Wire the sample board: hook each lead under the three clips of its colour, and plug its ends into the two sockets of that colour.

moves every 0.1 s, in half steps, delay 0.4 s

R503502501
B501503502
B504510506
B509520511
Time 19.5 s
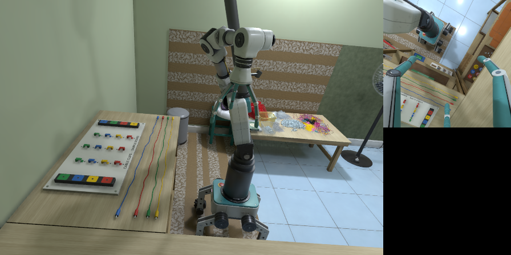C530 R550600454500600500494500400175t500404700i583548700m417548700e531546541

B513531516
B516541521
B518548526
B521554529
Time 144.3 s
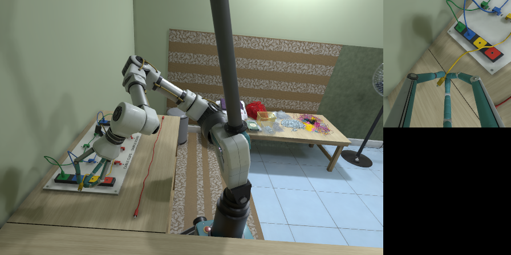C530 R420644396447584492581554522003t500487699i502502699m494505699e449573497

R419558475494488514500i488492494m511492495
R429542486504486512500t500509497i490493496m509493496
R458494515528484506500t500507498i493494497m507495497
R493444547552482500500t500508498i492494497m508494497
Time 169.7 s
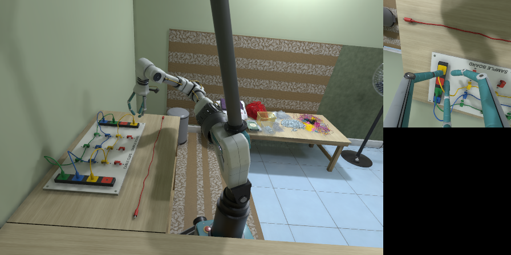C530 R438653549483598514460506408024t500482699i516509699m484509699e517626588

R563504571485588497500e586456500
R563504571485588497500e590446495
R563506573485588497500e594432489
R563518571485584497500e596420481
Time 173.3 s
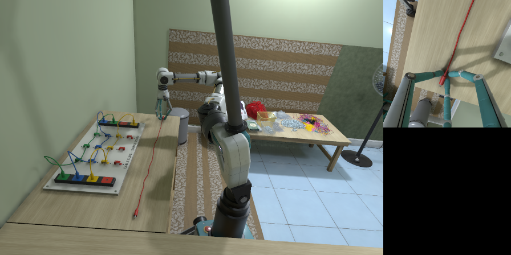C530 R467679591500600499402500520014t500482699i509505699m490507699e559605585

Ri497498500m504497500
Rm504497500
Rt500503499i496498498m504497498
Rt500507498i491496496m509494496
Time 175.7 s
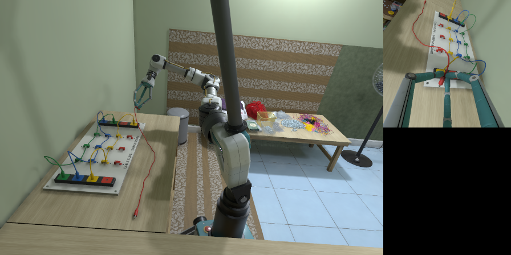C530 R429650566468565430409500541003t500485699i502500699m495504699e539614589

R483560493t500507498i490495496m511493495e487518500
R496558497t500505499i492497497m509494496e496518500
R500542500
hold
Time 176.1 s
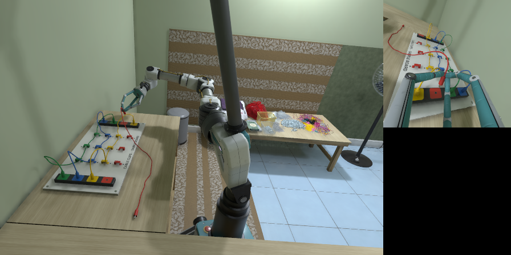C530 R413653556456534417413505549003t500485698i502500698m495504699e532619589

R502512504
hold
hold
hold
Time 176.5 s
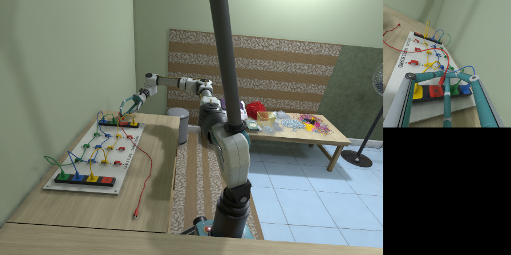C530 R411660555454530417413505550004t500484699i502500699m495504699e530622589

R505510504
R508520507e503508501
R506524503e503516501
R500524500e500516500
R498518501
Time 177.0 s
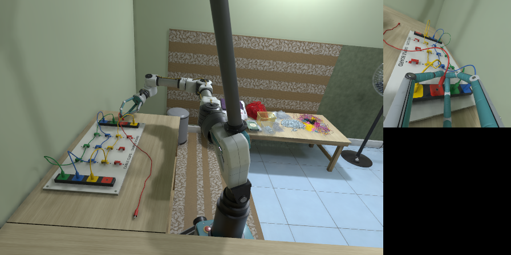C530 R411661555454531417413505550004t500484699i502500699m495504699e530622589

R500514504
R503510510
R505506513
R504508516t500506498
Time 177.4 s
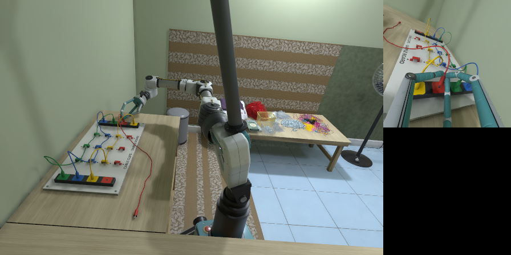C530 R412664555454531417413505550004t500484699i502500699m495504699e531624589

R505510518t500507498i490496496m510493496
R502514517t500508497i489495495m511493495
R501518515t500509497i488495494m512492494
Ri487494494m513492494
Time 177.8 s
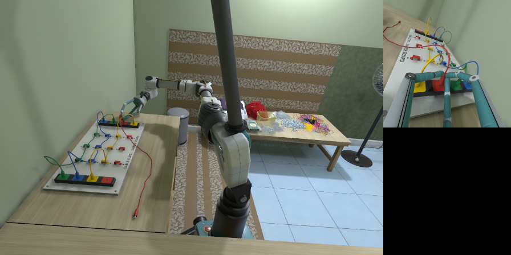C530 R412665556454531417413505550004t500484699i503500699m495504699e530624589

Rt500509497
hold
hold
hold
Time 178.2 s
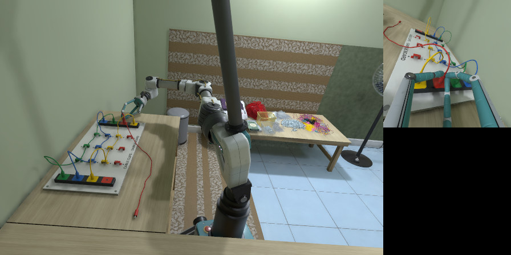C530 R412666558454530417413505550004t500484698i503500698m495503699e529624589

R497514504
R497518504e500506500
R498522505e498510501
R498524505e502512499
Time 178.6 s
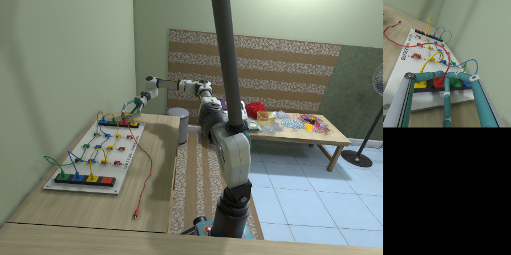C530 R412666558454530417413505550003t500484698i503499698m495503699e529624589

R497524506e500512500
R497524506
Rt500506499i492498497m508496497
Rm507496497
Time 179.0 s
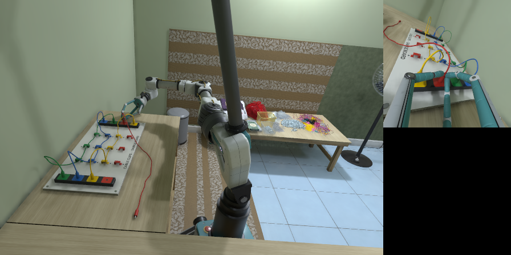C530 R412667558454530416413505550004t500484698i503499698m495503699e529625589

hold
hold
hold
R500510504
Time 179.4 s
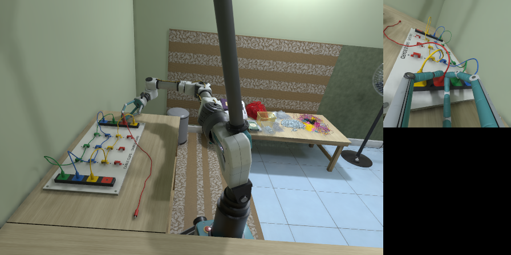C530 R412667558454529416413505550005t500482699i503498698m495502699e528626589

R504500503t500506499i494499498m506497498
R504498503t500502499i498500499m502499499
Rt500499500i501500500m499500500
Rt500498500i501501500m499501500
Rt500498500i502501500m499501500
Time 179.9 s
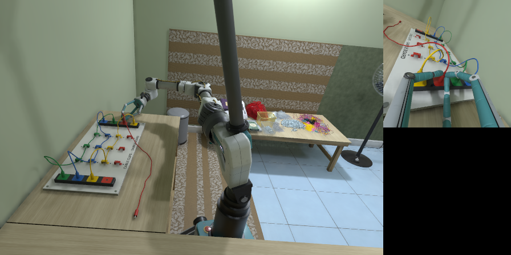C530 R412667558454530416413506549005t500482699i503498698m495502699e528627589

hold
R503498505t500499500
R513488525
R526468545i504504500m496503500
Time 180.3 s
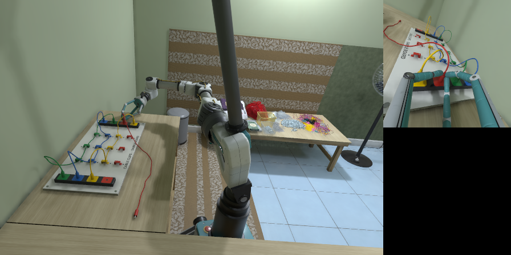C530 R412667558454531417413505550008t500481699i504499698m494503699e529627589

R533432557t500501501i508507501m494504500
R532396556t500499501i509508501m492505500
R529368534502492504500t500500501
R526364507503484510500t500501500i503503500
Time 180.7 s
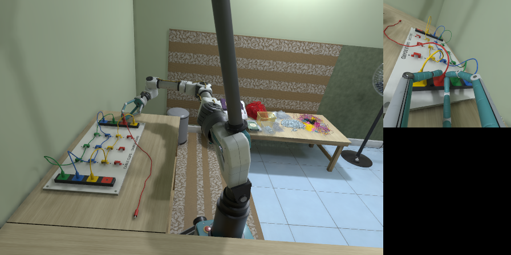C530 R413666559454531417413505550010t500479699i506499698m493503699e530627589

R528398458508466523500t500503500
R528444417510450536500e474502498
R530484387513438545500e462504500
R530504373514432547500e453504498
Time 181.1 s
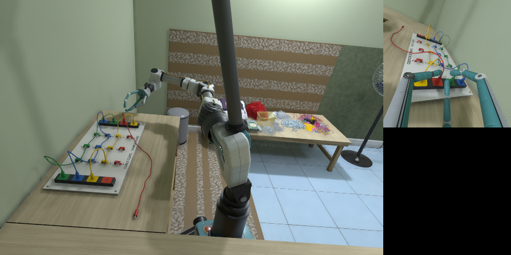C530 R418652567454531417413505549024t500479700i515508699m485508699e533626589

R532512368515430549500
R531514366515430549500
R531514366515430549500
R533514365515430549500
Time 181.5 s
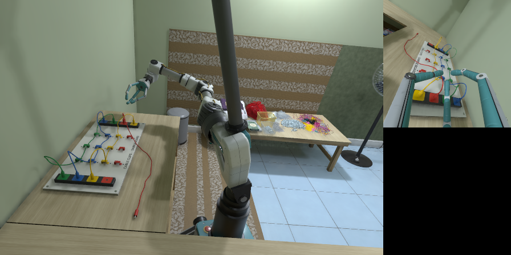C530 R423639556470530409405488528023t500482700i516509699m484509699e530625589

R533514362516430548500
R532512361516430548500
R534512360517430550500
R534512360515430549500
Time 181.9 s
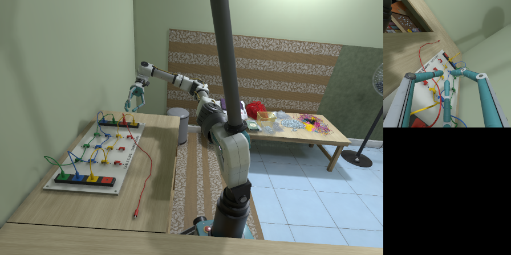C530 R430640534497533406409461489023t500482700i516509699m484509699e522624589

R536510359515430549500
R536510359515430549500
R538510358515430549500e397458460
R540510357515432549500e393452448
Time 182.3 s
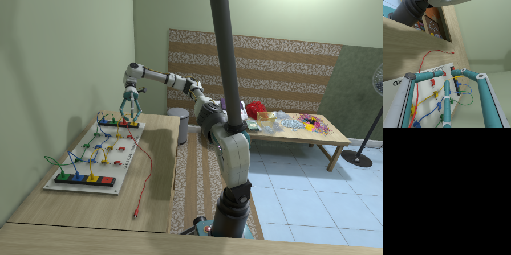C530 R436643512523545414434442452023t500482700i516509699m484509699e510621587

R541508356516432551500e386446434
R542510358516432551500e384440421
R542510358516432551500
R544510357515432549500
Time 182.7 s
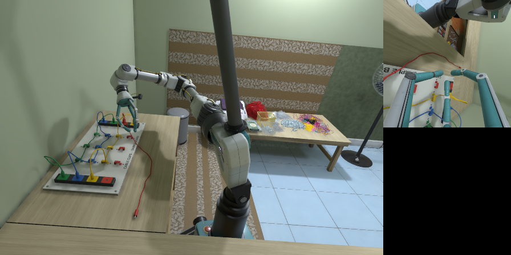C530 R443646490540560431476434429023t500482700i516509699m484509699e496616582

R548510357515430549500e379430374
R548512355515430549500e383428361
R548510357515430549500e392424342
R551510357515432549500e403424325
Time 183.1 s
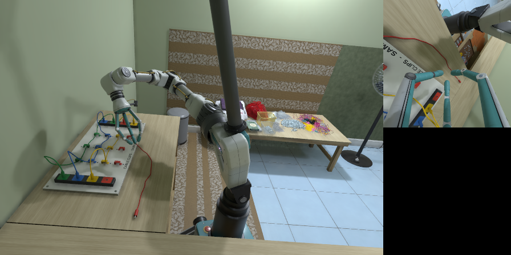C530 R449648468543578454523441423023t500482700i516509699m484509699e478607571

R551512357515432549500e415426310
R553516361514432547500e432432299
R550532367514434547500e449440296
R547550380511440542500e462460309
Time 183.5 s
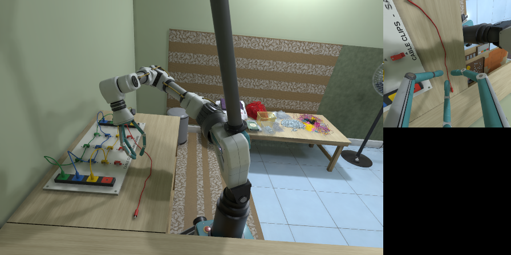C530 R456651445534591478566460436023t500482700i516509699m484509699e460596551

R535572416507458530500e472490354
R520580456
R509562486
R504536500
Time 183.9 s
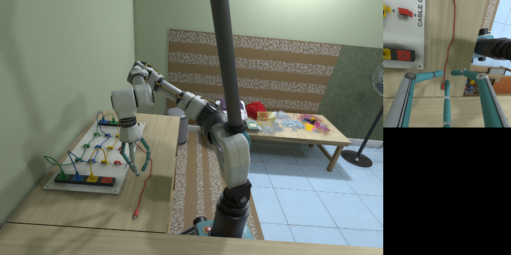C530 R462653424513599495592486464023t500482700i516509699m484509699e448585521

hold
hold
hold
hold
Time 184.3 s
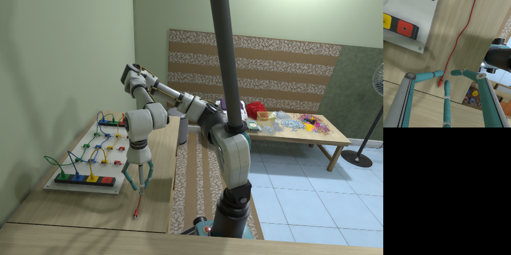C530 R466665413501600501598500482023t500482700i516509699m484509699e444585505

R501512486
R500524466
R500538445500498500500
R501548438
R502552452e490522426
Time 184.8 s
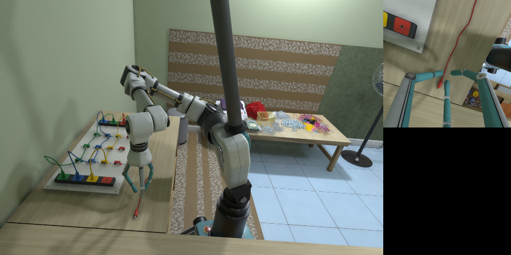C530 R466666413500600500598500482023t500482700i516509699m484509699e444585505

R503550471
R502540490
R502530499
R501518502
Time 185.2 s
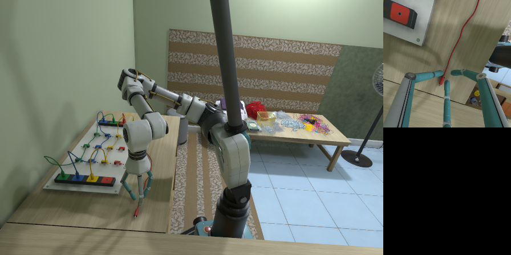C530 R466671406500600500598500483023t500482700i516509699m484509699e442588496

hold
hold
Rt500503500i498499500m502499500
Rt500505500i496498500m504498500
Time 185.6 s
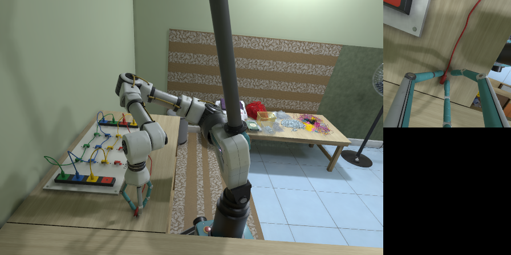C530 R466678402500600500598500483023t500482700i516509699m484509699e441591492

Rt500506500
Rt500506500i496498500m504498500
Rt500500499i496498500m504497500
Ri496498500m504497500
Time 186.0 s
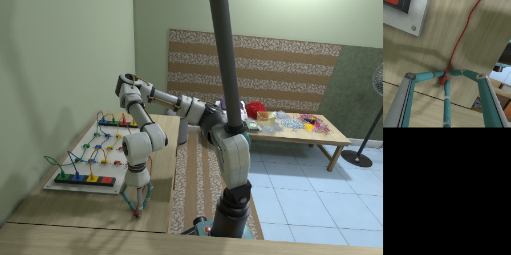C530 R466679402500600500598500483023t500482700i515509699m485509699e441592492

Ri496498500m505496499
Ri496498500m505496500
Rt500499500i496498500
Ri496498500m504497500
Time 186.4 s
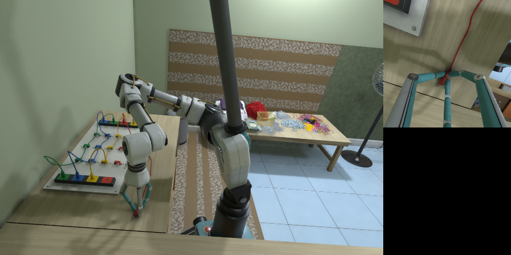C530 R466679402500600500598500483014t500486700i510506699m488508700e441591492

Ri497498500m505496499
Rm505496499
Rm505496499
Rt500504499i495497498m506496498
